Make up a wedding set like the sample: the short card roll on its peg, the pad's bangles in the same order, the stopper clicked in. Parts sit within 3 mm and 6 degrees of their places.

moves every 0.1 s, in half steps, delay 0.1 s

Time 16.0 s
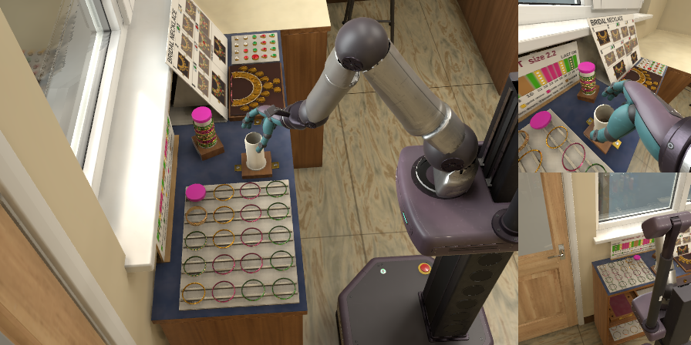C551 R483786512447583485463493593077t515501624i524592625m506593625r490541562l478539556e543671461

R532470394498482502500r500500502
R534506384500482502500r500500502l500500501e521486451
R536536384500482502500r500500502e485508453
R534552388500482500500e463522454
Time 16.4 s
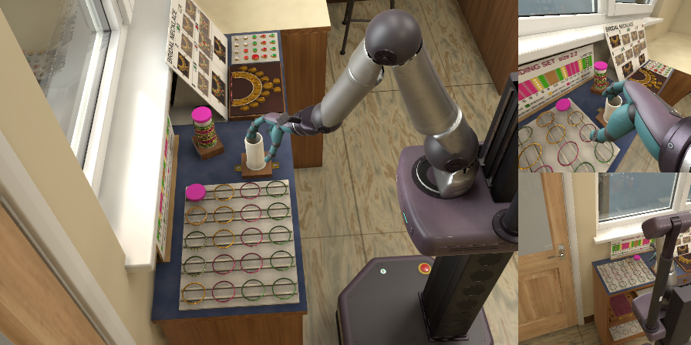C551 R489781494448583480454493589077t515501624i524592625m506593625r490541564l479539559e555662454

R534564392498482500500r500499501
R532572396498482500500
R532578400498482502500
R531580402498484502500
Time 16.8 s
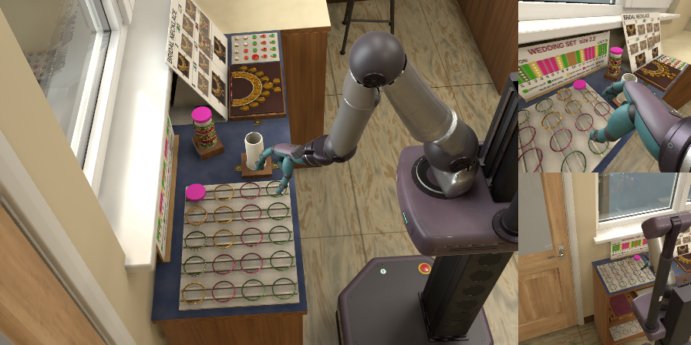C551 R494792475450583474445493583077t515501624i524592625m506593625r490540566l479539559e547667447

R531584406498484502500
R529584412498484502500
R526578428500488500500e435594442
R519566447500492500500
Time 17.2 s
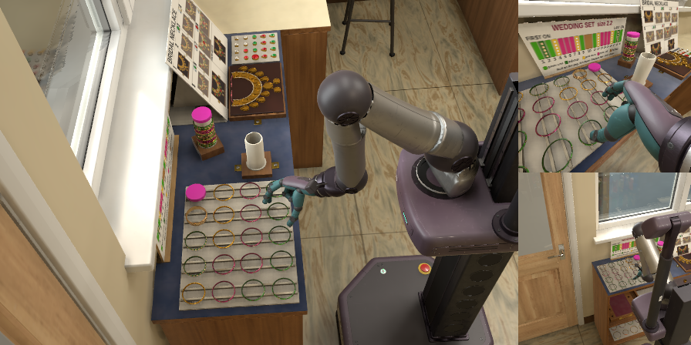C551 R499806459452582469437493578077t515501624i524592625m506593625r490540566l479539559e533681438

R512542469
R505520486
hold
hold
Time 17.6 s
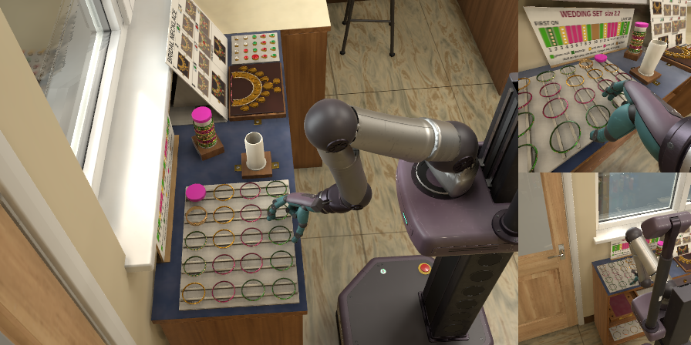C551 R501814453453582468436493576077t515501624i524592625m506593625r490540566l479539559e526692431

R502500502
hold
R498502500
R494504500
R492506498
R490506499
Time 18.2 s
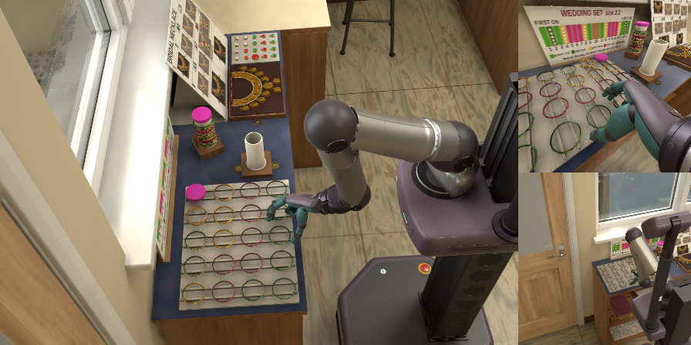C551 R500814453453582468436493576077t515501624i524592625m506593625r490540566l479539559e526692431

R490506497
R490506497
R492508498
R494510500
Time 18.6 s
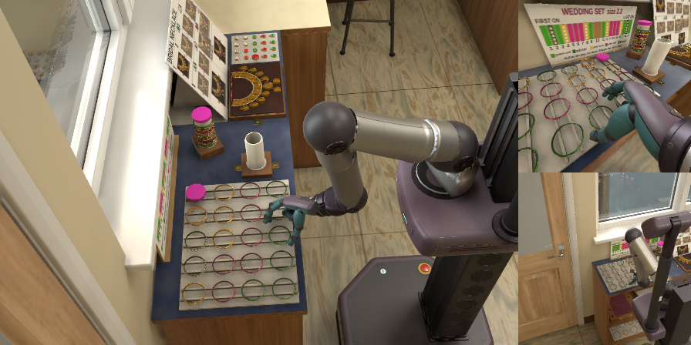C551 R498815452453582468436493576077t515501624i524592625m506593625r490540566l479539559e526693430

R498512500
R500512502
R502512502
R502512502
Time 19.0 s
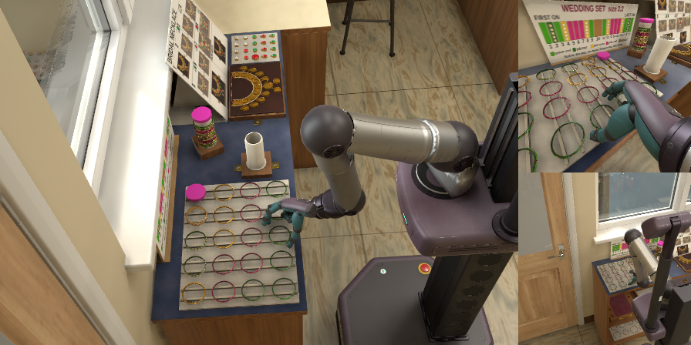C551 R497818452453582468436493576077t515501624i524592625m506593625r490540566l479539559e524695430

R502510502
R502508502
R502498502t500501500
Rt499501500
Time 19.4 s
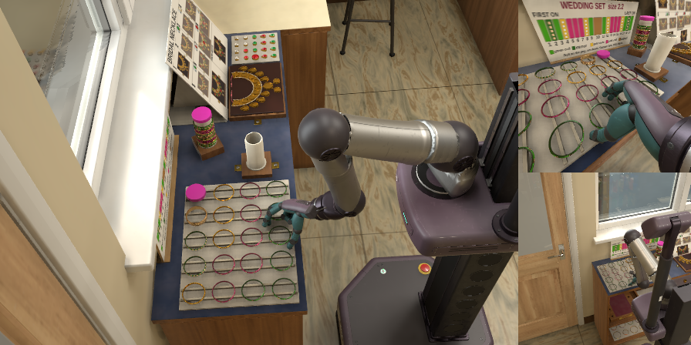C551 R498819452453582468436493576077t516501625i524592625m506593625r490540566l479539559e523698430

hold
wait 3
Rt500501500i500499500m500499500
R500500502t500512500i500488500m500488500
hold
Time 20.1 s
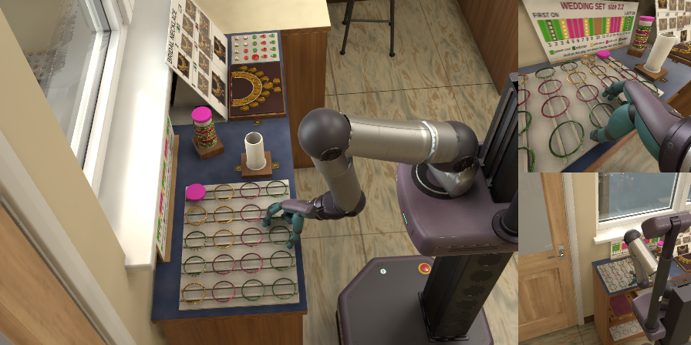C551 R498819452453582468436493576076t515501624i524592625m506593625r490540566l479539559e523697430

Rt500503500i500499500m500499500
Rt500503500i500499500m500500499r500501498l500500498
Rt500504500i500499500m500498500r500500497
Rt500504500m500496500r500500497l500500498
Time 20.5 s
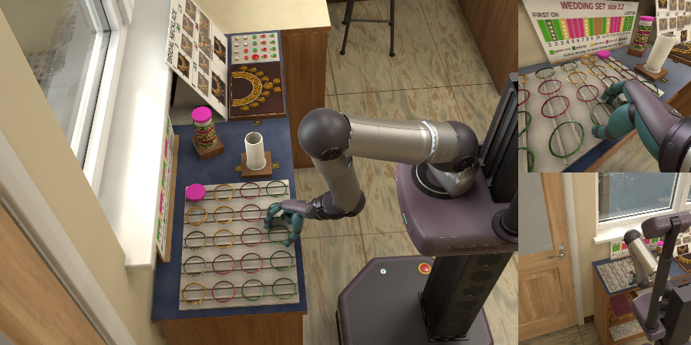C551 R497819452453582468436493576061t515510625i524585626m506586625r490540565l479539559e523697430

Rr500500498l501501498
Rt500503500i500498500
Rr500501499
Rm500497500
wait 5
R500500502
R500500504
hold
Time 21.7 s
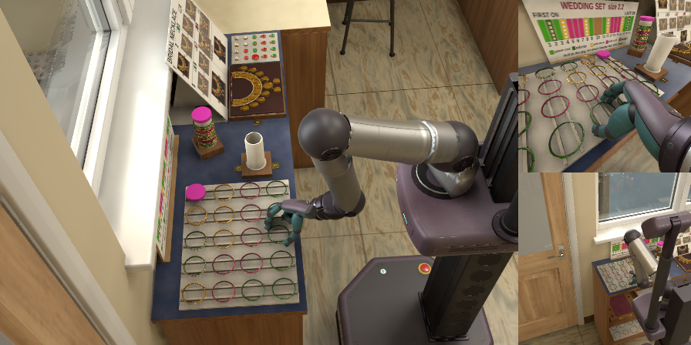C551 R497819452453582468436493576055t516512625i524580625m506584626r490541562l479540556e523697430

hold
hold
R501474510
R497448520
R491426547498508500500
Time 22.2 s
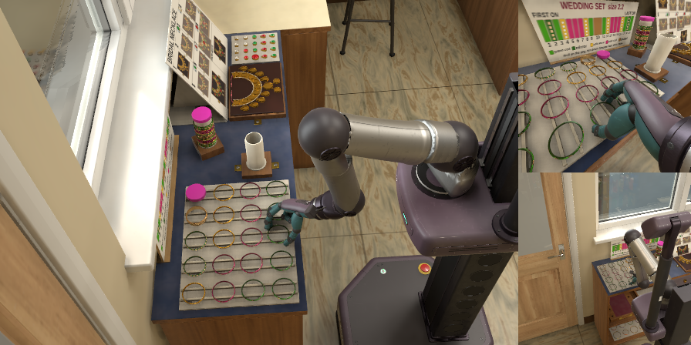C551 R497819452453582468436493576055t516512625i524580625m506584626r490541562l479540556e523697431

R488422571498516500500
R483422591500522500500
R482426599500524500500
R480430603500526500500
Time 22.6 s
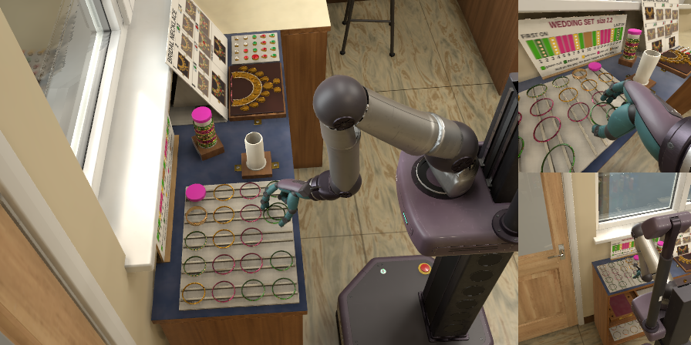C551 R495806463451582471441493581055t516512625i524580625m506584626r490541562l479540556e532682438

R478434607500526502500
R478438611500526502500e548456535
R478442611500526500500
R476446614500526500500
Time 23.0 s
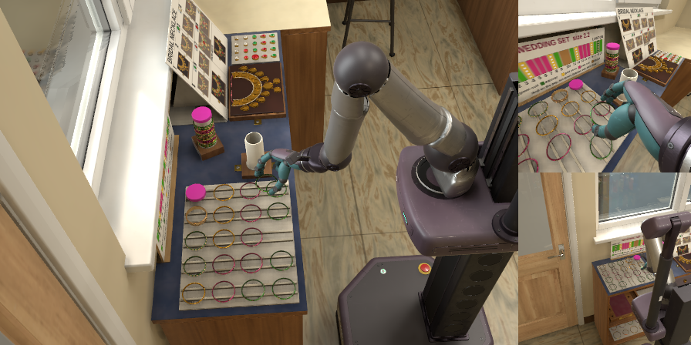C551 R490794481447582479454493589055t516512625i524580625m506584626r490541562l479540556e541672447

R476450614500526500500
R476460616500526500500
R478472611500524500500
R483496593500518500500
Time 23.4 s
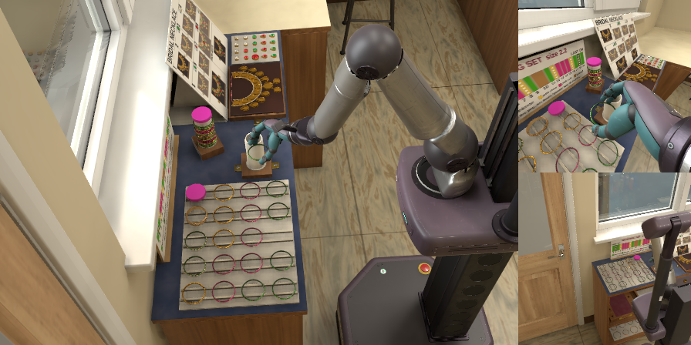C551 R486786501444582487468494595055t516512625i524580625m506584626r490541562l479540556e547667452

R488518569502512500500
R494522538t499504500m500497499
hold
hold
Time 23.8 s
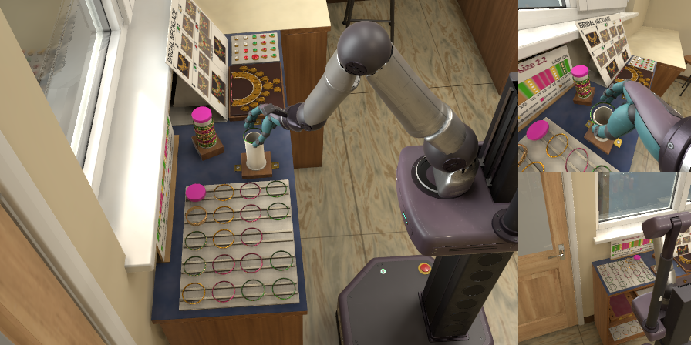C551 R483787514443582492476493597055t516512625i524580625m506584626r490541562l479540556e543671458

hold
hold
R502500500
hold
R502506500
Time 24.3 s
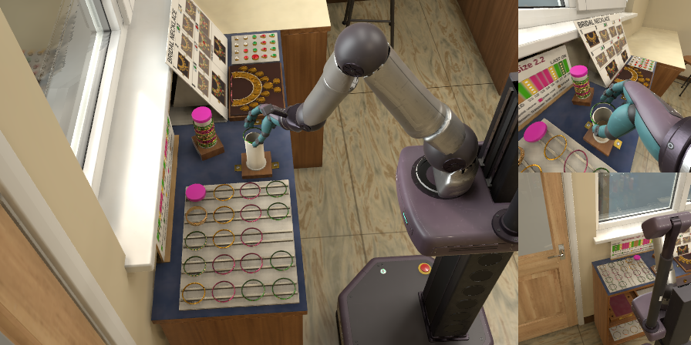C551 R483787515443582492477493597055t515512625i524580625m506584625r490541562l479540556e542671458

R502518498
R500532498
R500542498
R502554500
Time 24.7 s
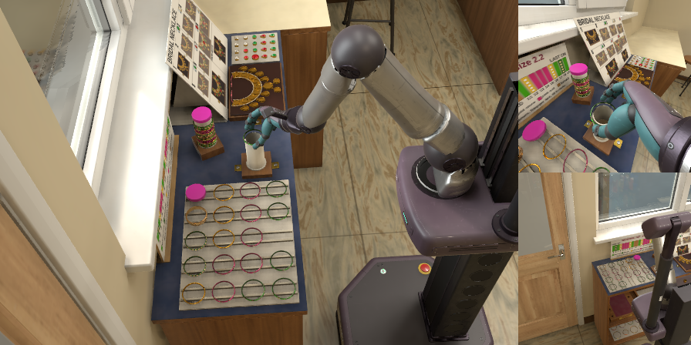C551 R483790514443582492477493597055t515512625i524580625m506584625r490541562l479540556e540673458

R502566500e445556511
R502580500e437568514
R502588500e435578514
R502584500e443578515
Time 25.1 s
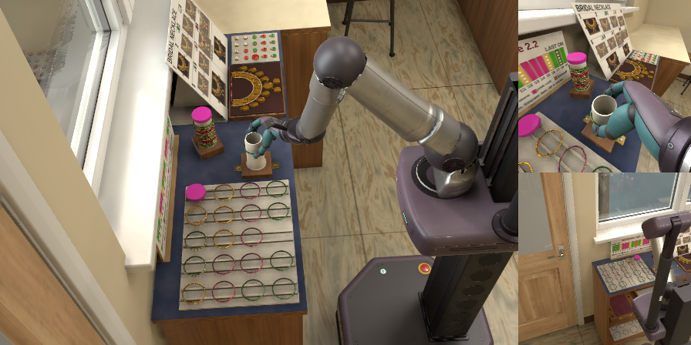C551 R482801514443582492477493597055t515512625i524580625m506584625r490541562l479540556e531681460

R502572500e455568515
R502552500t500502500m500498500e468550508
R502530500t501500500m500499500e482530507
Rt500498500i500502500m500502500e492512500
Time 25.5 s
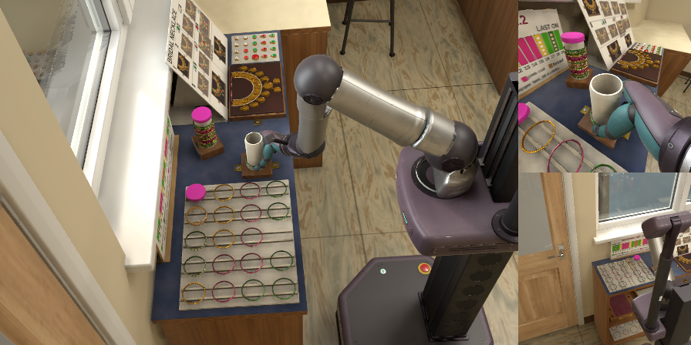C551 R482814514443582492477493597055t515512625i524580625m506584625r490541562l479540556e522693462

Rt500496500i500505500m500504500
R502500500i500504500
Ri500504500m500501500r500500501l500500501
Rm500499500r500500502l500500502
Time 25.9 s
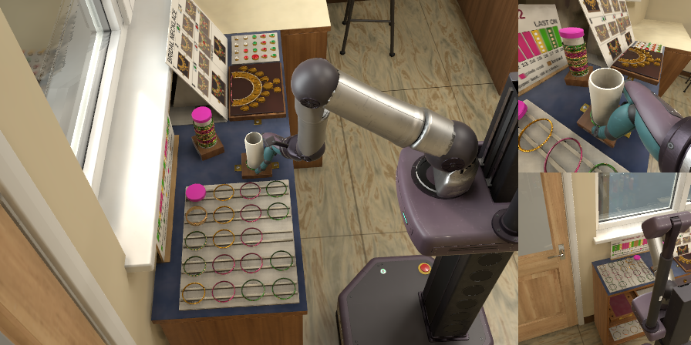C551 R482816514443582492477493597062t515509625i524584626m506587625r490541562l479540556e521695463

hold
R502480502t500497500i500503500m500502500r500500502
R502446502r500500502l500499501
R502408502
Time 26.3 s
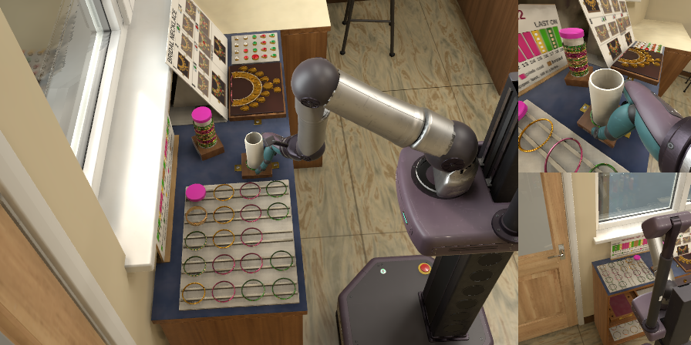C551 R482814514443582492477493597066t515507625i524587626m506588625r490541564l479540558e522694463

R504384500r500499501l500499501
R500372494500498500500l500500501e591396473
R495370486498492500500e601398472
R484380465498488500500e598414466
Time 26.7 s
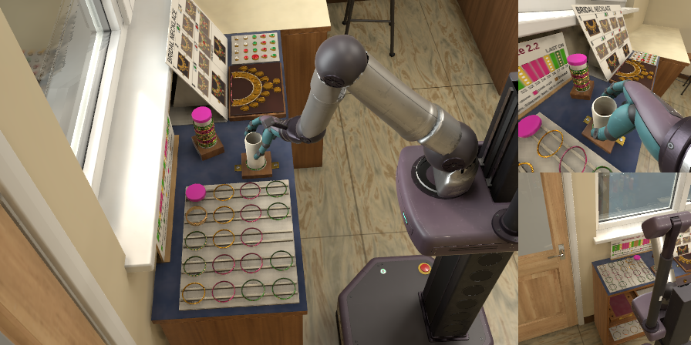C551 R482795514443582492476493597068t515505625i524588626m506589625r490540566l478539559e533679460

R471400440500484500500
R459432412500482500500
R450464395500480500500
R446492387500480500500
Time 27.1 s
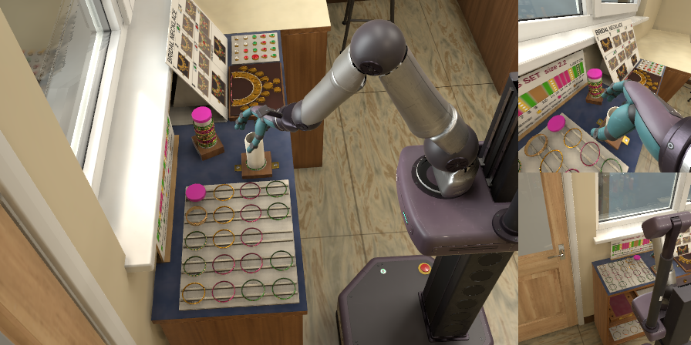C551 R477779503444582487467493594068t515505625i524588626m506589625r490540566l478539559e548666453

R443512385500480502500
R443526385500480502500
R446536387500480502500
R448544389500480500500
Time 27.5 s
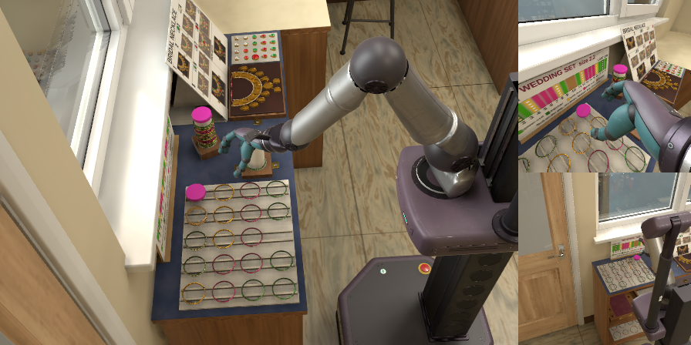C551 R467781483446582480456493590068t515505625i524588626m506589625r490540566l478539559e547668443

R448548391500482500500e461546440
R448554393500482500500e461552440
R448556393498482500500e461556444
R450560397498480500500e459558450
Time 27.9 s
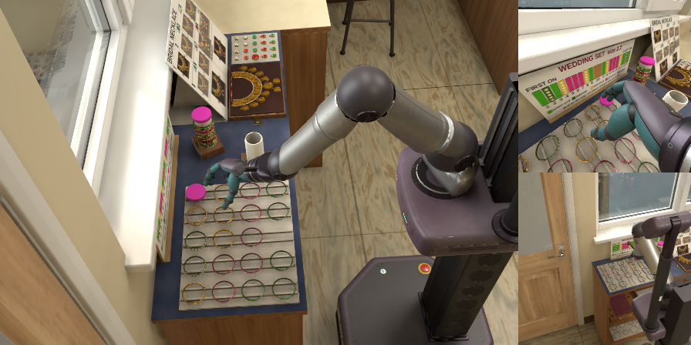C551 R458790463449582475447493584068t515505625i524588626m506589625r490540566l478539559e541675433

R450562399500480500500e459560452
R452566401500480502500e459566454
R452568403500482502500
R459568414500484500500
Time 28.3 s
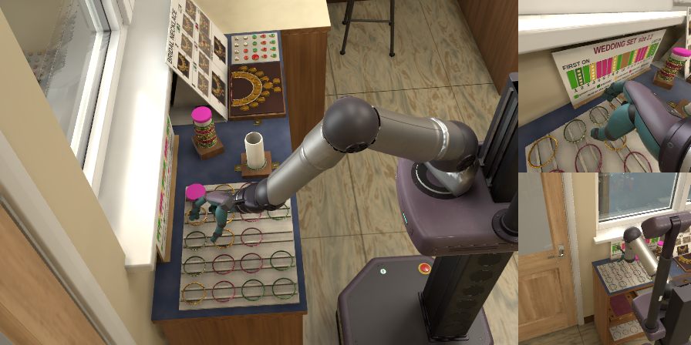C551 R449801445452582468437493577068t515505625i524588626m506589625r490540566l478539559e534685424

R466560430
R479546453
R491524474
hold
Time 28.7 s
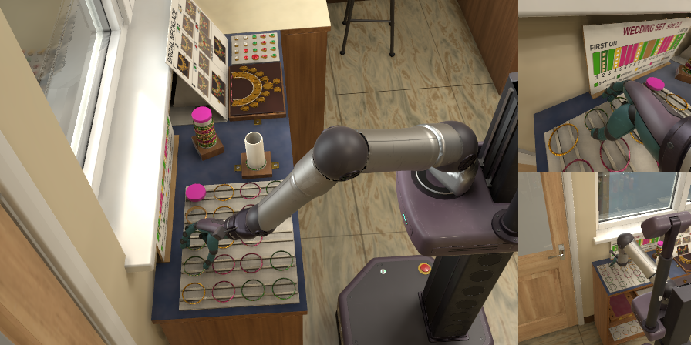C551 R444811433454582466433493574068t515505625i524588626m506589625r490540566l478539559e530696417

hold
hold
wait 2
R494512494
R487524489
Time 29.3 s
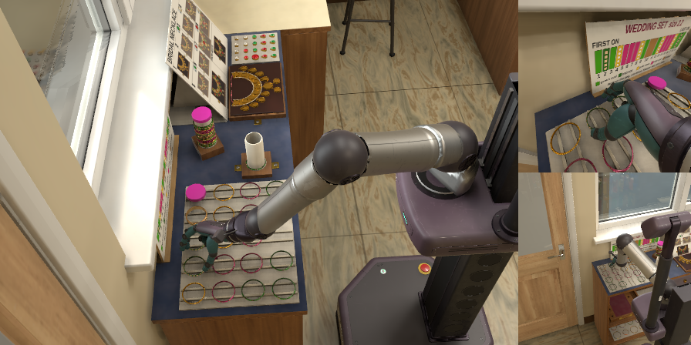C551 R443812432454582466433493574068t515505625i524588626m506589625r490540566l478539559e530697416

R487536489
R494536494t500504500i500496500m500495500
R500528500t500508500
Rt500503500i500495500m500495500
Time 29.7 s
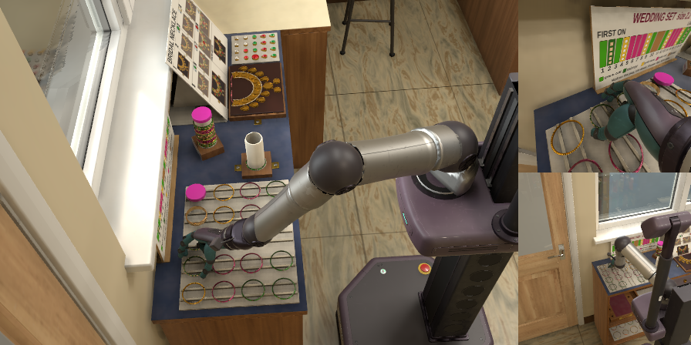C551 R441818431454582466433493574065t515507625i524586626m506587625r490540566l478539559e528703414

R502506502t500502500i500495500m500495500
Rt500498500i499500500m500499500
Rt500502500i499500500m500499500r500500499l501500499
Rr500501498l501500498
Rt500503500i500499500m500498500r500500497l500500497
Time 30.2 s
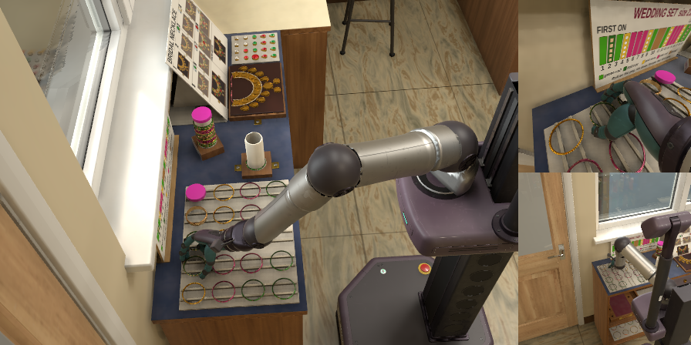C551 R441819431454582466433493574058t516510625i523583626m506583626r490540565l479539559e527704414

R502494504r500500498
R507474512r500501498
R513452525500502502500t499503500
R527436553498508502500i500499500
R540434578498514500500
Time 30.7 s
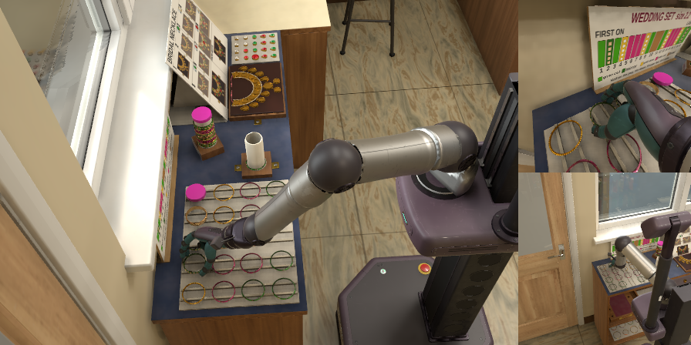C551 R442816432454582466433493574057t516511625i523582626m506583626r490541562l478539556e528701415

R552440597500518500500t500503499m500498499
R556446605500520500500m500497499e522444537
R556450609500520500500i500499500e520450539
R556454609500520500500e521452545
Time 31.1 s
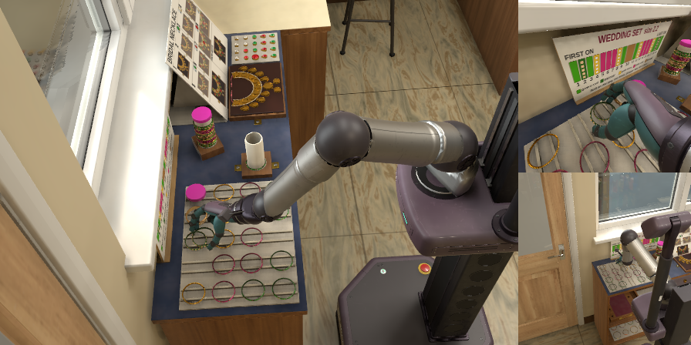C551 R449805447450582470440493580056t515511624i523581626m506583625r490541562l478539556e531690422

R558456611500520500500e519454549
R558458611500520500500
R558458613500522500500
R558462613500522500500
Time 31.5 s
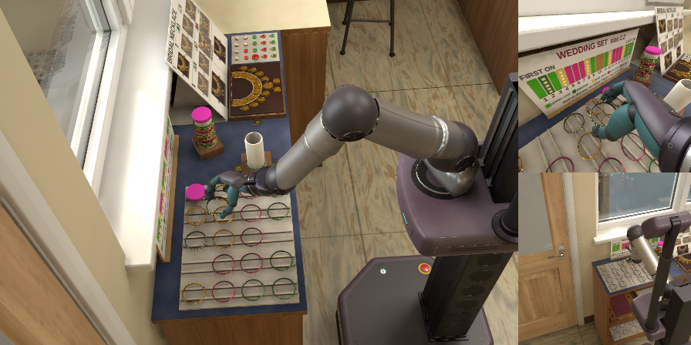C551 R459798466447582476450493586056t515511624i523581626m506583625r490541562l478539556e535682430

R558464613500522500500t501504500i500499500m500496500
R558464613500520500500
R558466613500520500500
R560470613500520500500
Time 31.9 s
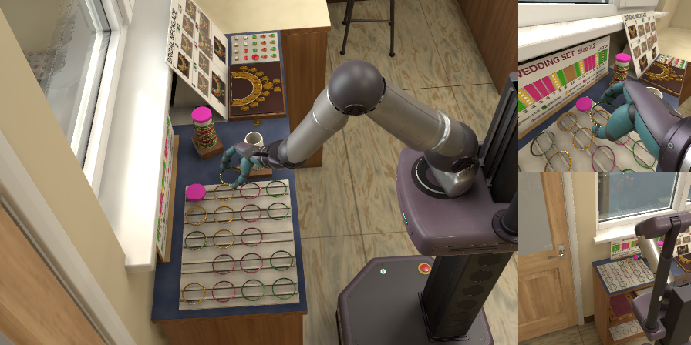C551 R468791485445582483462493592055t516511624i523580626m506582625r490541562l478539556e538675440

R560474613500522500500
R558480609500520500500
R549492593500514500500
R538504574500508500500
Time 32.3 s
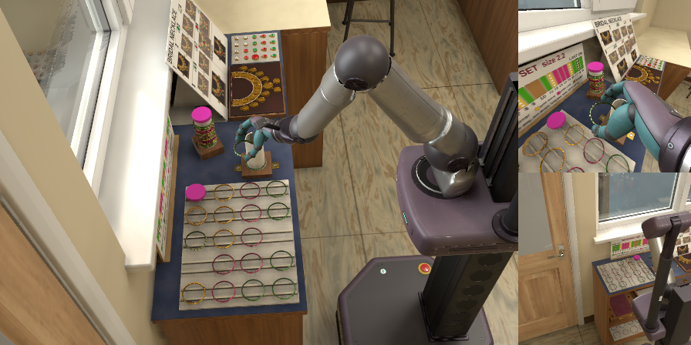C551 R478787505443582490473493596055t516511624i523580626m506582626r490541562l478539556e542671450

R525508545
hold
hold
hold
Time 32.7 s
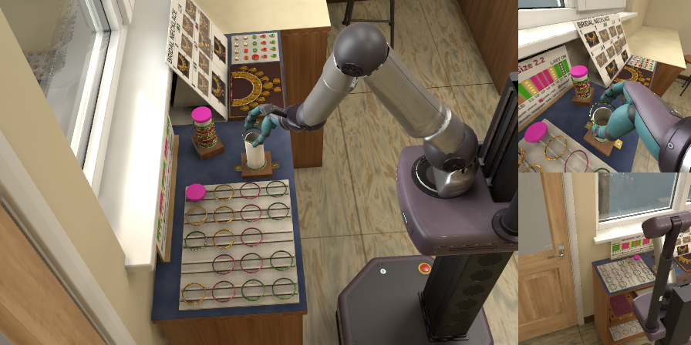C551 R483787515443582492477493597055t516511624i523580626m506582626r490541562l478539556e542671458

R502500500
hold
R502506500
R500518500e480518497
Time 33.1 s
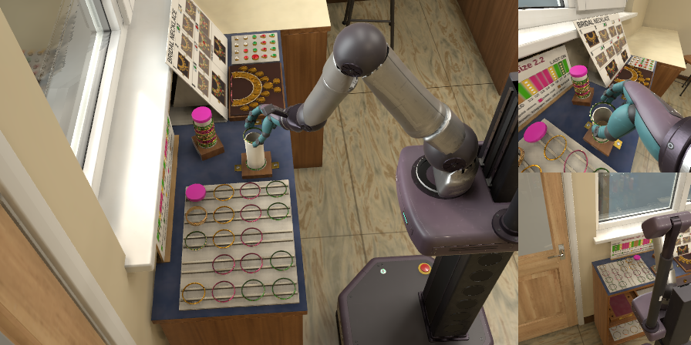C551 R483788515443582492477493597055t516511624i523580626m506582626r490541562l478539556e542671458

R500532500
R500542500
R502552500t499504500
R502566502
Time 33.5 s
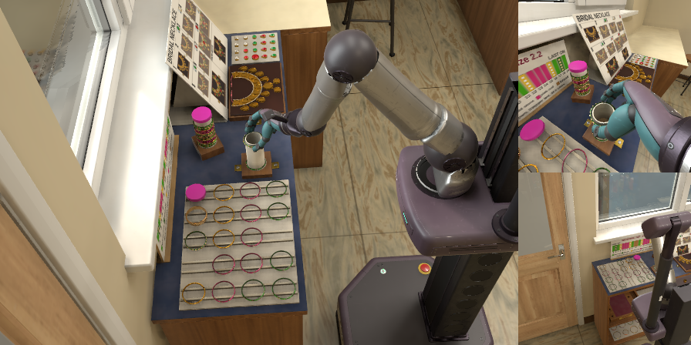C551 R483793515443582492477493597055t516511624i523580626m506582626r490541562l478539556e537675458

R502578500
R502586500
R502582500
R502572502
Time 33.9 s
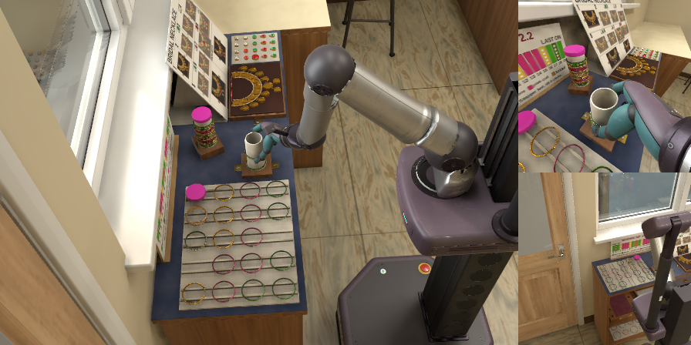C551 R482807515443582492477493597055t516511624i523580626m506582626r490541562l478539556e528685461

R504552500t500502500m500498500
R502530500t501500500m500499500
R502512500t500498500i500502500m500502500
Rt500496500i500505500m500504500
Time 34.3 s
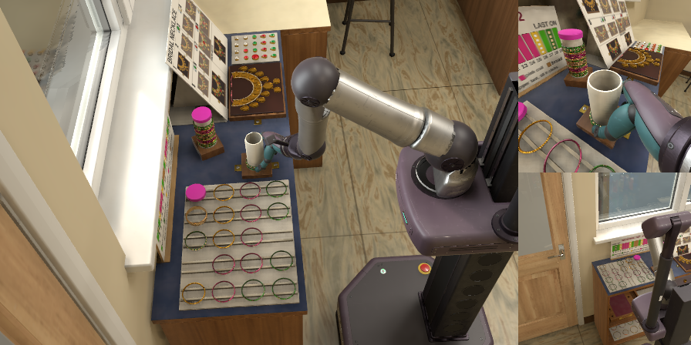C551 R483815515443582492477493597056t516511624i523580626m506583626r490541562l478539556e522694463

Rm500504500
Ri500505500r500500501l500500501
Rr500500502l500500502
hold
R502480500t499498500i500503500m500502500r500500502l500500502e507484490
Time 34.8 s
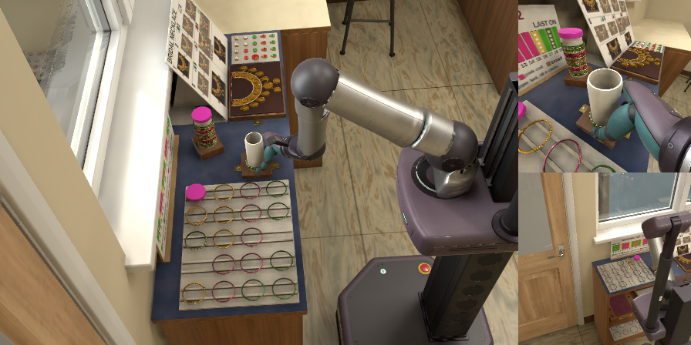C551 R483816515443582492477493597064t516507624i523586626m506587626r490541563l478539557e521695463

R502448500e527454484
R502412500r500499502l501500501e553422479
R504386500t500499500e575402478
R504374498500496500500
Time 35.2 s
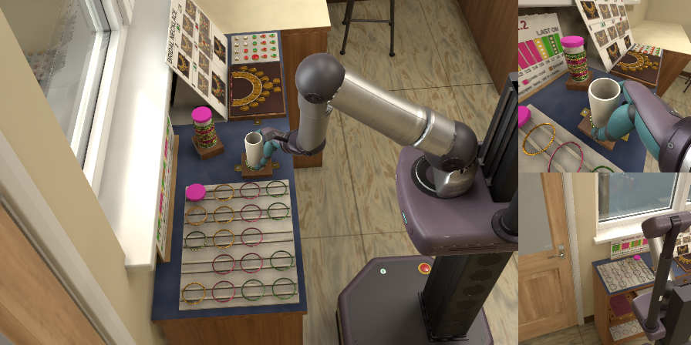C551 R482809515443582492477493597068t515506624i523589626m506588626r491541565l478539559e525689461

R506370496500490500500
R513380479500484500500
R521398455500478500500
R532436426500474500500
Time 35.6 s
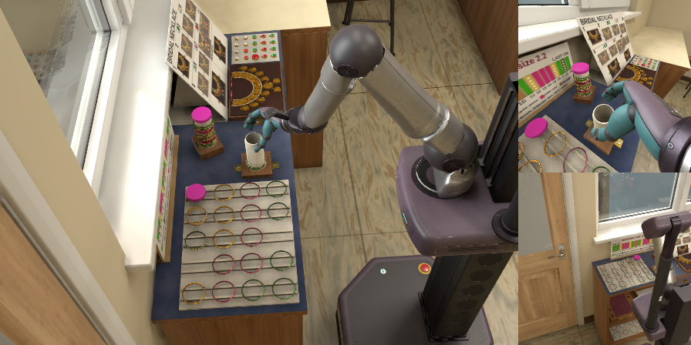C551 R483787514443582490473493596069t515505624i523589626m506589626r491540566l479539559e543671459

R539486406500472500500
R542532399500474500500
R540564400500474500500
R539580408500474500500e427546492
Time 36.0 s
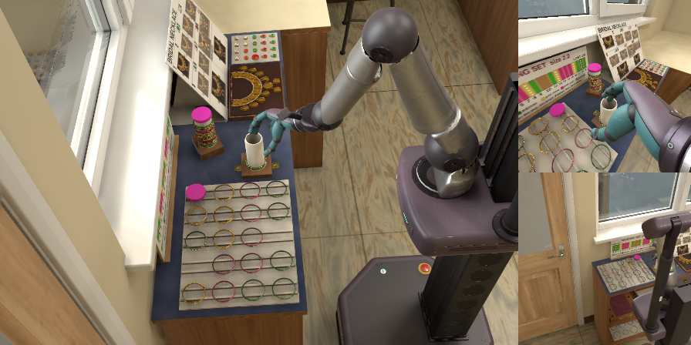C551 R489782499445582482458493591069t515505624i523589626m506589626r491540566l479539559e553663457

R537588414498472500500e410564495
R536594420498472500500e400580498
R534596424498474500500e396594500
R528592434500478500500
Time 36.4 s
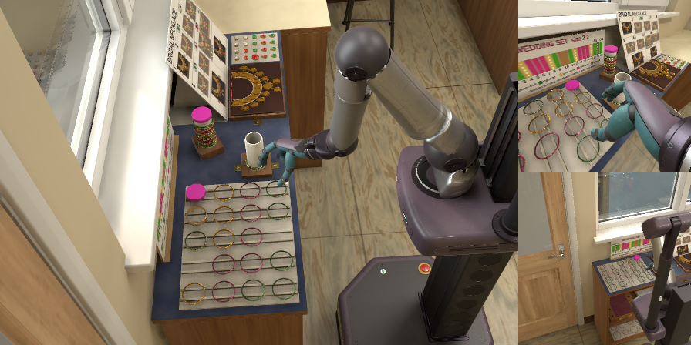C551 R496796483449582473444493583069t515505624i523589626m506589626r491540566l479539559e540673455

R523580449500486500500
R516560467500492500500
R509534483
hold
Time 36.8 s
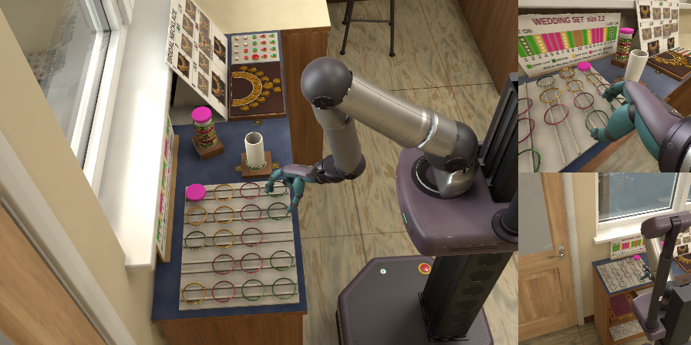C551 R500811473452582468436493577069t515505624i523589626m506589626r491540566l479539559e525689454

hold
hold
R492510496
R483522491
